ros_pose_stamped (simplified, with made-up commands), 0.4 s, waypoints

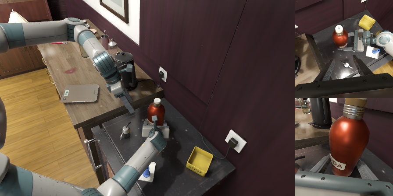R 726 -16 51, 45 73 -51, 85 -53 0, 89. L 594 16 218, 36 -17 -92, -30 -95 6, 73. Base. Camera 327 -573 855, 38 63 -68, 87 -49 4
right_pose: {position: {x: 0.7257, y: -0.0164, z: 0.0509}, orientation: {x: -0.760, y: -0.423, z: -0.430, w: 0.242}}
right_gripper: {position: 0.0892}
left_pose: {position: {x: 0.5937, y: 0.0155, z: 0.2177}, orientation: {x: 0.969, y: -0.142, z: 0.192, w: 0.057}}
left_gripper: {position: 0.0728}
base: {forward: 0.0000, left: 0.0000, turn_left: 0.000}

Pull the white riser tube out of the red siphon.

right_pose: {position: {x: 0.7257, y: -0.0160, z: 0.0509}, orientation: {x: -0.761, y: -0.423, z: -0.429, w: 0.242}}
right_gripper: {position: 0.0790}
left_pose: {position: {x: 0.6741, y: 0.0088, z: 0.2817}, orientation: {x: 0.869, y: -0.247, z: 0.412, w: 0.118}}
base: {forward: -0.0001, left: 0.0000, turn_left: 0.000}
